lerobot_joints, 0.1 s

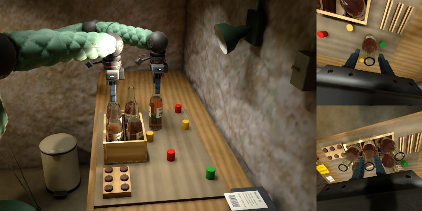R joints -41 133 52 117 118 -78 60, 658 -233 247, 0 0 -100, 7 100 0, 28. L joints 103 14 -92 77 -79 94 -121, 861 -98 217, 0 0 -100, 7 100 0, 55. Torso joints 522. Camera 582 -1369 756, 20 88 -43, 98 -21 3
{"right_j1.pos": -41.4, "right_j2.pos": 132.7, "right_j3.pos": 52.3, "right_j4.pos": 117.3, "right_j5.pos": 117.8, "right_j6.pos": -77.9, "right_j7.pos": 60.3, "right_grip.pos": 26, "left_j1.pos": 102.9, "left_j2.pos": 13.7, "left_j3.pos": -91.7, "left_j4.pos": 76.8, "left_j5.pos": -78.7, "left_j6.pos": 93.6, "left_j7.pos": -121.0, "left_grip.pos": 50, "t1.pos": 521.8}

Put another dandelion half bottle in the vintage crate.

{"right_j1.pos": -42.1, "right_j2.pos": 132.8, "right_j3.pos": 51.5, "right_j4.pos": 117.9, "right_j5.pos": 117.0, "right_j6.pos": -76.8, "right_j7.pos": 60.6, "right_grip.pos": 0, "left_j1.pos": 102.9, "left_j2.pos": 13.7, "left_j3.pos": -91.7, "left_j4.pos": 76.8, "left_j5.pos": -78.6, "left_j6.pos": 93.6, "left_j7.pos": -121.0, "left_grip.pos": 50, "t1.pos": 522.1}
